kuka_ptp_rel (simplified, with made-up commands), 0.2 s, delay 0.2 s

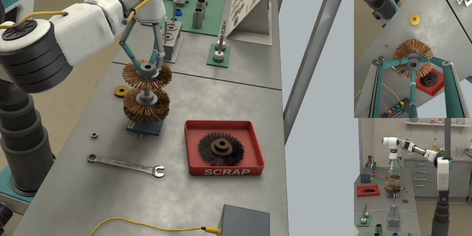R joints 111 22 -85 95 -75 100 -130, 466 23 203, 0 0 -100, 91 41 0, 32, tips 0 -20 198, 20 12 199, -21 12 199. Torso joints 286. Base. Camera 764 -742 767, -19 72 -67, 95 32 7

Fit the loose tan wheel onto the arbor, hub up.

PTP_REL {A1 -0.47, A2 0.06, A3 -0.22, A4 0.50, A5 -0.41, A6 -0.46, A7 0.29}
GRIP(17.9)
